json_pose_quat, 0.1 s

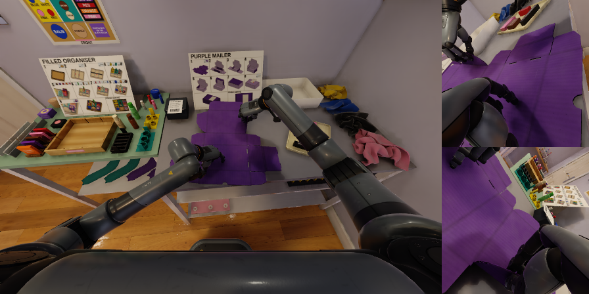R 687 -126 79, 37 -1 -93, 3 100 0, 0, tips 16 34 122, 24 47 123, 6 48 122, -13 47 120. L 458 35 18, 1 -1 -100, -68 73 -2, 57, tips 17 4 124, 28 -96 125, 6 -44 75, -13 -41 67. Base. Head 0 53. Camera 123 0 591, 61 0 -79, 0 -100 0
{"right": {"position": [0.687, -0.126, 0.079], "rotation": [0.187, 0.016, 0.982, -0.001], "gripper": 0.000, "thumb": [0.016, 0.034, 0.122], "index": [0.024, 0.047, 0.123], "middle": [0.006, 0.048, 0.122], "ring": [-0.013, 0.047, 0.120]}, "left": {"position": [0.458, 0.035, 0.018], "rotation": [0.005, -0.364, 0.931, -0.006], "gripper": 0.057, "thumb": [0.017, 0.004, 0.124], "index": [0.028, -0.096, 0.125], "middle": [0.006, -0.044, 0.075], "ring": [-0.013, -0.041, 0.067]}, "base": [0.000, 0.000, 0.000], "head": [0.000, 0.919]}

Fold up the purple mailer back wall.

{"right": {"position": [0.673, -0.126, 0.098], "rotation": [0.191, 0.021, 0.981, -0.002], "thumb": [0.022, 0.069, 0.104], "index": [0.022, 0.026, 0.111], "middle": [0.006, 0.041, 0.118], "ring": [-0.013, 0.044, 0.119]}, "left": {"position": [0.458, 0.037, 0.005], "rotation": [0.003, -0.363, 0.932, 0.000], "gripper": 0.042, "thumb": [0.017, -0.005, 0.125], "index": [0.028, -0.093, 0.125]}, "base": [0.000, 0.000, -0.001]}
